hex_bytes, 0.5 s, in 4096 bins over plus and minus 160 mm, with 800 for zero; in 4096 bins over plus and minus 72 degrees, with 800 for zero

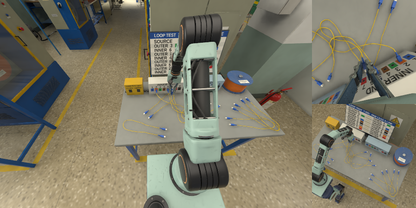R 130 605 591, 0 100 1, -98 0 22, 12. Base. Camera 701, 0 79 61, 100 0 0

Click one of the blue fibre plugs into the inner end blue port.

8FFE438197F97F0669FFF800800800
